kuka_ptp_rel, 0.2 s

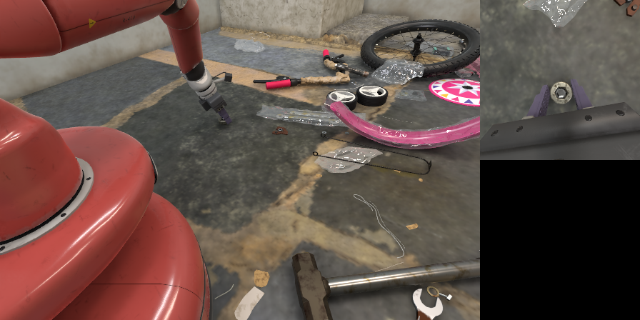R joints -17 84 25 64 -77 40 -77, 664 280 26, 37 -14 -92, -36 -93 0, 42. Torso joints 32. Camera 87 -365 523, 54 55 -63, 66 -74 -8

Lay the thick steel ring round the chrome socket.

PTP_REL {A1 -0.15, A2 0.69, A3 -0.10, A4 -0.76, A5 0.02, A6 -0.13, A7 -0.16}
GRIP(30.9)
